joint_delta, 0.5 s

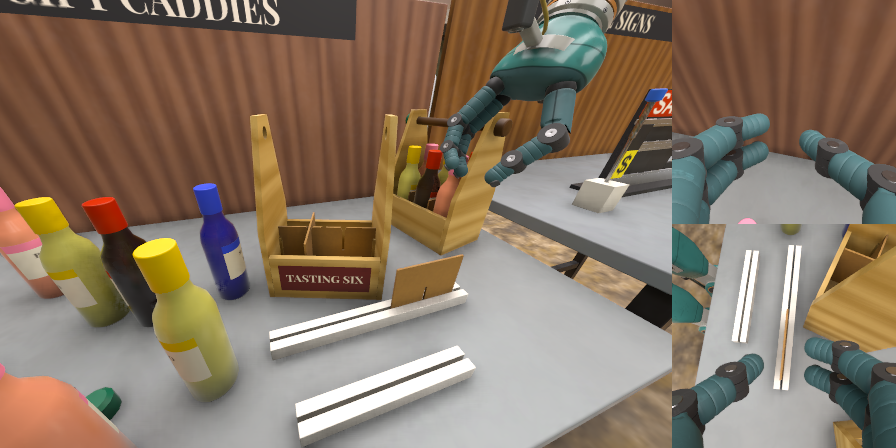R joints 44 90 -33 112 120 -74 27, 374 -284 217, -3 51 -86, 100 7 1, 30, tips 0 -24 146, 12 23 147, -12 23 147. L joints 91 71 -79 107 -149 60 -5, 659 262 331, 91 9 -41, 10 -99 0, 22, tips 0 20 145, 12 -19 147, -12 -19 146. Torso joints 481. Base. Head -22 29. Camera 193 -34 283, 81 -33 -48, -37 -93 0

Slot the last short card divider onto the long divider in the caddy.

R367494478516473663484500t500500500i500500500m500500500 L500500500500500500500499t500500500i500499500m500500500
